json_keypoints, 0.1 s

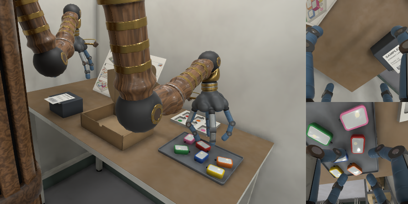R 549 -319 875, -7 -25 -96, 51 -84 18, 78, tips 0 -49 179, 49 0 179, 0 49 179, -48 0 179. L 475 439 967, 0 0 -100, 0 -100 0, 195, tips 0 110 179, 110 0 179, 0 -110 179, -110 0 179. Base. Camera -220 -588 1319, 75 54 -38, 61 -78 9
{"right": {"points": [557.2, -288.5, 990.5, 524.0, -278.0, 865.7, 574.2, -360.0, 883.8], "thumb": [0.0, -48.7, 178.8], "index": [48.8, 0.0, 178.7], "middle": [0.0, 48.8, 178.7], "ring": [-48.4, 0.0, 178.7]}, "left": {"points": [475.6, 438.7, 1087.2, 475.3, 331.0, 967.2, 475.3, 546.4, 967.3], "thumb": [0.0, 109.8, 178.8], "index": [109.7, 0.0, 178.8], "middle": [0.0, -109.8, 178.8], "ring": [-109.8, 0.0, 178.8]}, "base": [0.0, 0.0, 0.000]}

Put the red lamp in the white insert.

{"right": {"points": [557.0, -287.5, 983.7, 523.7, -277.0, 858.9, 574.0, -359.1, 877.0], "index": [49.2, 0.0, 179.3], "middle": [0.0, 49.2, 179.3], "ring": [-49.1, 0.0, 179.3]}, "left": {"points": [475.4, 438.6, 1087.2, 475.3, 331.0, 967.1, 475.3, 546.4, 967.3]}, "base": [-0.2, 0.0, 0.000]}
